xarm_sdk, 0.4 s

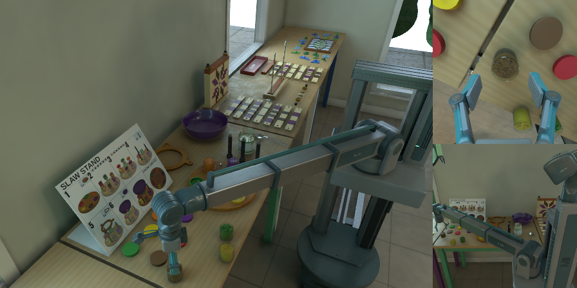R 819 -502 92, 0 0 -100, -81 -59 0, 69. Base. Camera 1331 -120 971, -74 -35 -58, -43 91 0
arm.set_servo_cartesian([818.9, -502.4, 91.8, -180.0, 0.0, -53.7])
arm.set_gripper_position(614)
base.move(0.0, 0.0, 0.0)

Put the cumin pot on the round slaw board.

arm.set_servo_cartesian([817.8, -502.0, 38.0, -180.0, 0.0, -53.7])
base.move(0.1, 0.0, 0.0)
